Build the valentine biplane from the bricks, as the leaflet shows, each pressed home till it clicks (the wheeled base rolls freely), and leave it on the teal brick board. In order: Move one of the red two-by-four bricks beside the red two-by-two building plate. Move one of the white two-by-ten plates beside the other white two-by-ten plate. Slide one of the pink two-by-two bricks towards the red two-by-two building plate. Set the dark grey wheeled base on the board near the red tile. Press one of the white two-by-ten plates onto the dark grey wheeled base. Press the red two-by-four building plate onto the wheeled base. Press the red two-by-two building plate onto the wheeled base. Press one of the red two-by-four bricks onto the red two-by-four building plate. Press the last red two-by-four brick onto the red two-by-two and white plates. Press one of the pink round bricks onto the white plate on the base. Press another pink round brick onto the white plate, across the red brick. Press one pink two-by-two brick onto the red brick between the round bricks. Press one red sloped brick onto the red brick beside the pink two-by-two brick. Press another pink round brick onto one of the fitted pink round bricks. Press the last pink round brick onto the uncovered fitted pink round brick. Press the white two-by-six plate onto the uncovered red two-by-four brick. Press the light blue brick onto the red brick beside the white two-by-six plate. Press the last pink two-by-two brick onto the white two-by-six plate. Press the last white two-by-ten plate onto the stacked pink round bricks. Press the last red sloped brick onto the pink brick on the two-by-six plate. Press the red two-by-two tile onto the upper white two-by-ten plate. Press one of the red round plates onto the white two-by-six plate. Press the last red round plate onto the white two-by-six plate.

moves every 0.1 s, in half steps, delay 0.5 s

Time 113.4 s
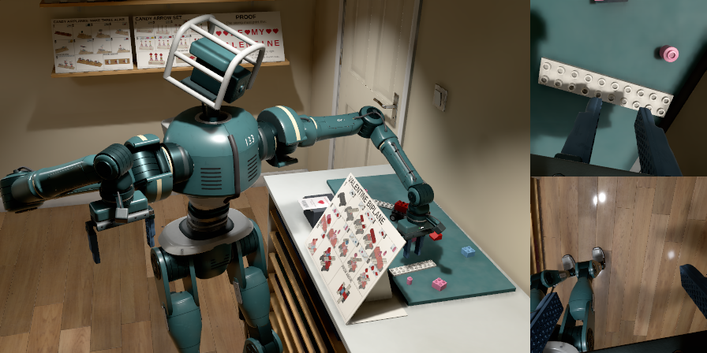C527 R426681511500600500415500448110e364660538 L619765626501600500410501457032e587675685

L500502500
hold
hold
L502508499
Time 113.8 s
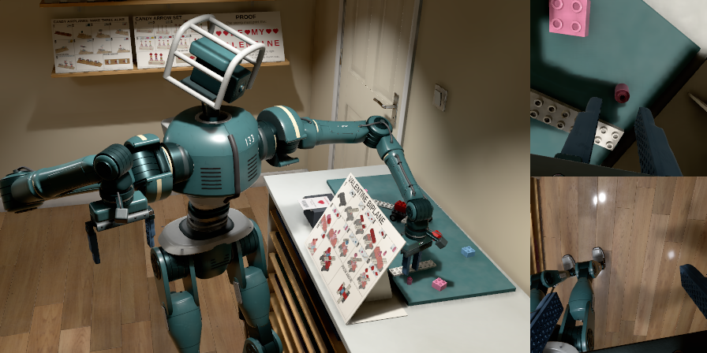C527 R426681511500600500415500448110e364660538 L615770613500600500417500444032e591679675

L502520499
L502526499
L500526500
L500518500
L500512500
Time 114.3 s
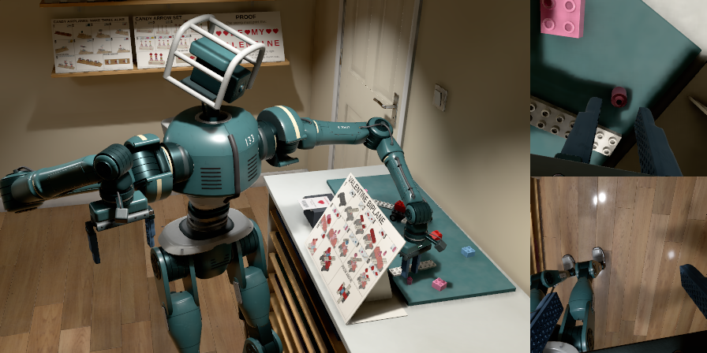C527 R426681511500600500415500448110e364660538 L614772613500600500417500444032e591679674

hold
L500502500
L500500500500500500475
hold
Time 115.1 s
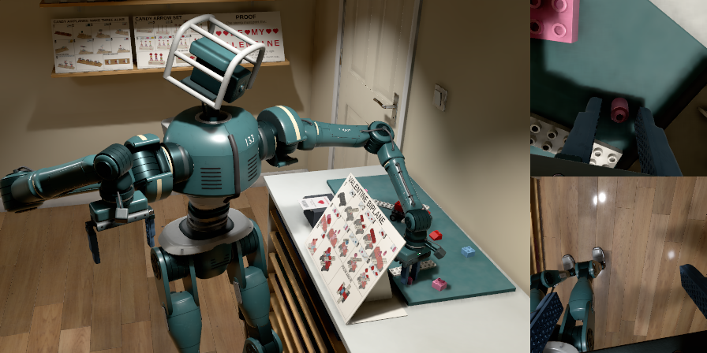C527 R426681511500600500415500448110e364660538 L615778613500600500417500444032e591682672

L502480508500498500500
L503462521500496500500
L510460548500486500500
L517472576500472500500
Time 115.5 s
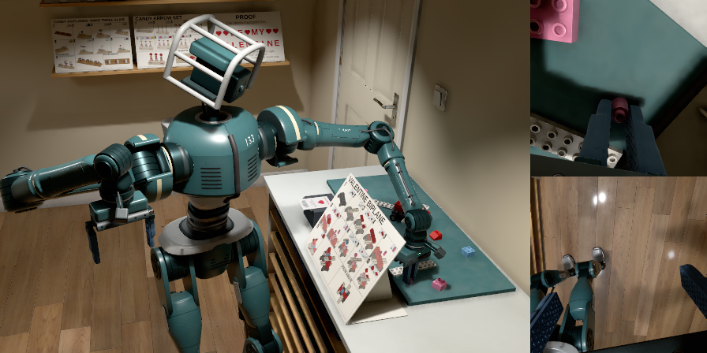C527 R426681511500600500415500448110e364660538 L615778613500600500417500444015e591682672

L520482592500454500500
L520486597501440502500
L520488597501432502500
L521490599500430500500
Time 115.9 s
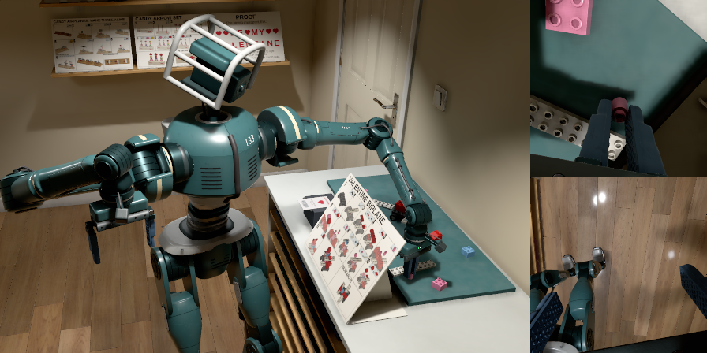C527 R426681511500600500415500448110e364660538 L615773616500600500418500442014e591680675

L521490599500430500500
L520490597500430500500
L522490596500430500500e469484542
L522490596500430500500
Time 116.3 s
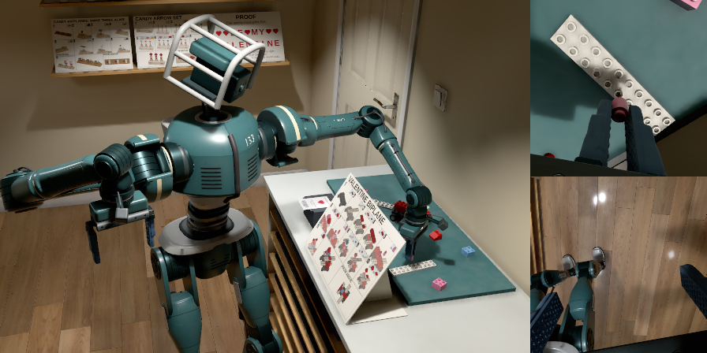C527 R426681511500600500415500448110e364660538 L620769635500600500444500417014e586675687

L520490597500430500500
L519490600500430500500
L520490597500430500500
L521490594500432500500
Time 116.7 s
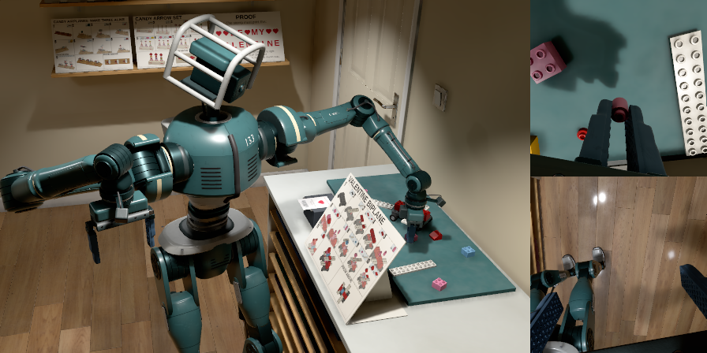C527 R426681511500600500415500448110e364660538 L624766656500600500493500400014e580669697

L519494586500444500500
L517500576500458500500
L512508552500474500500
L508516530500488500500
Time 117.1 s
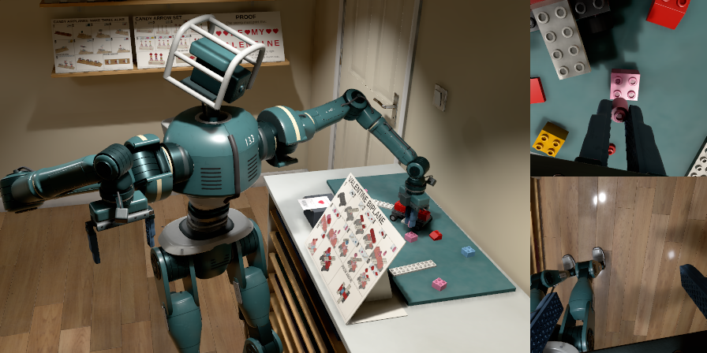C527 R426681511500600500415500448110e364660538 L628764677500600500544500410014e574666704

L503514512
hold
hold
hold
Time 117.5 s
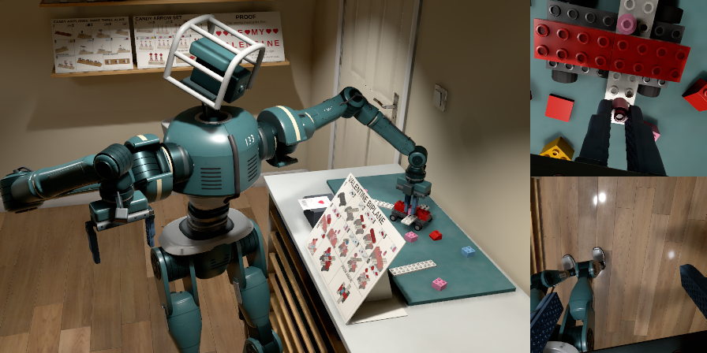C527 R426681511500600500415500448110e364660538 L632763694500600500574500433014e572665706

hold
L504500505
L508502507
L508504507
L504504505
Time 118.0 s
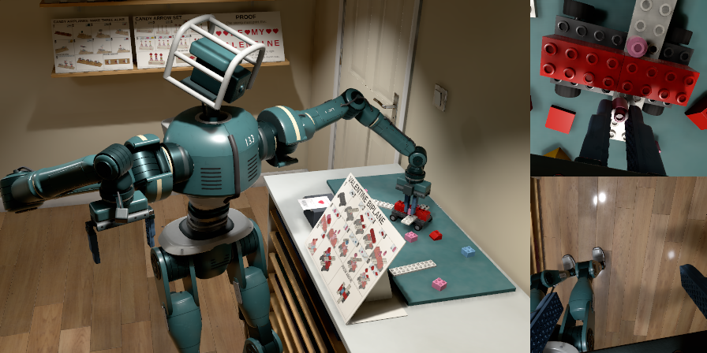C527 R426681511500600500415500448110e364660538 L633765697500600500576500435014e573666705

L502504504
L501504502
L500506500
L500506500
hold
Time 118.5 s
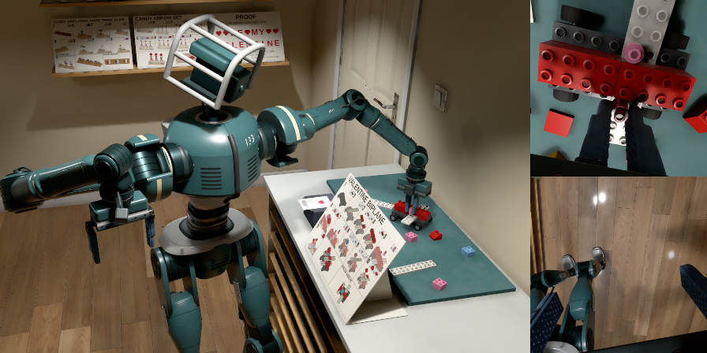C527 R426681511500600500415500448110e364660538 L634766698500600500576500435014e573667704

hold
L500508500
L500512500
L500512500
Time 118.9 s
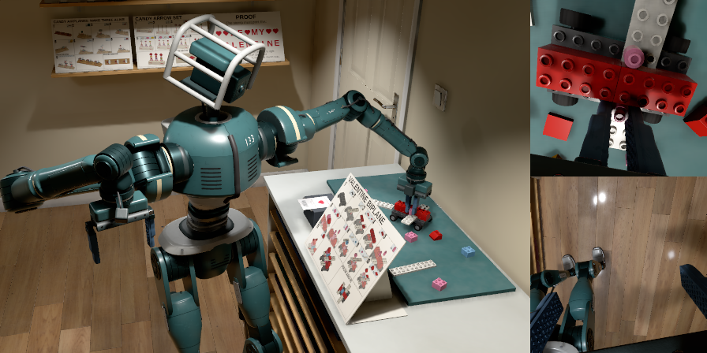C527 R426681511500600500415500448110e364660538 L634767698500600500576500435014e574667704

hold
L500506500
L500502500
hold
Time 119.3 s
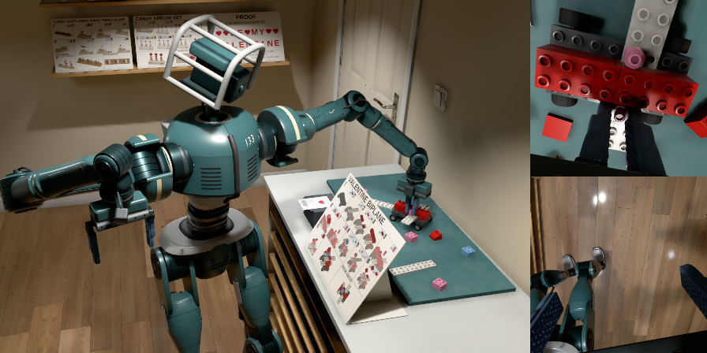C527 R426681511500600500415500448110e364660538 L634767698500600500576500435014e574668704

hold
hold
hold
hold
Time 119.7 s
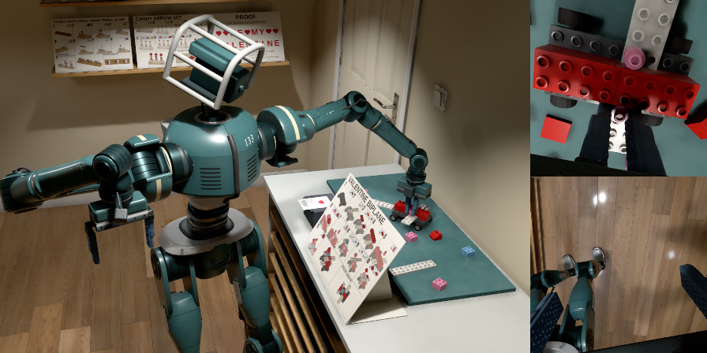C527 R425681511500600500415500448110e364660538 L634768698500600500576500435014e575668703

L500502500500500500510
L500502500500500500509
hold
hold
